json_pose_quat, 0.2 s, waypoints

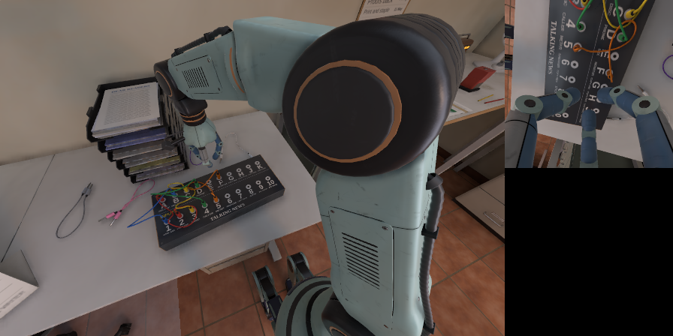R 439 193 983, -4 -3 -100, 98 -17 -3, 24, tips 0 -20 147, 17 10 147, -17 10 147. Base. Camera 54 184 1394, 58 -21 -79, -34 -94 0
{"arm": {"position": [0.439, 0.193, 0.983], "rotation": [0.001, 0.765, 0.644, -0.025], "gripper": 0.024, "thumb": [0.000, -0.020, 0.147], "index": [0.017, 0.010, 0.147], "middle": [-0.017, 0.010, 0.147]}, "base": [0.000, 0.000, 0.000]}

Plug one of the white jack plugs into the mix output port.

{"arm": {"position": [0.480, 0.141, 0.965], "rotation": [0.007, 0.833, 0.552, -0.045], "gripper": 0.023, "thumb": [0.000, -0.021, 0.147]}}
